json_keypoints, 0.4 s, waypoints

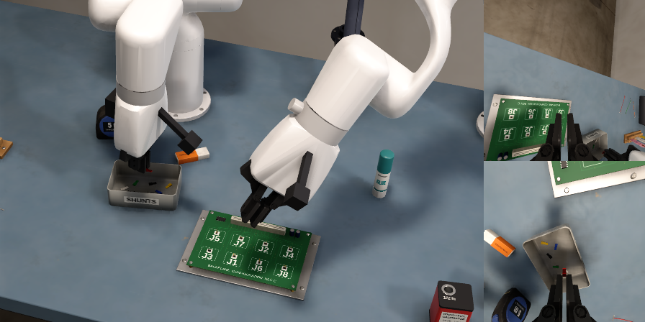R 340 -359 95, -7 -7 -100, 93 -36 -4, 4. L 500 -153 157, 29 -50 -82, -1 -86 51, 7. Camera 1350 -144 996, -75 -3 -66, -8 100 4
{"right": {"points": [348.0, -351.1, 214.0, 328.5, -354.6, 95.0, 351.1, -363.2, 94.0]}, "left": {"points": [465.0, -93.7, 255.4, 500.2, -164.8, 164.3, 500.5, -141.3, 150.2]}}

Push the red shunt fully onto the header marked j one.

{"right": {"points": [420.3, -351.4, 222.3, 404.0, -294.6, 117.4, 422.8, -300.2, 113.4]}, "left": {"points": [464.8, -93.9, 255.4, 499.8, -165.6, 164.6, 500.3, -141.0, 149.9]}}
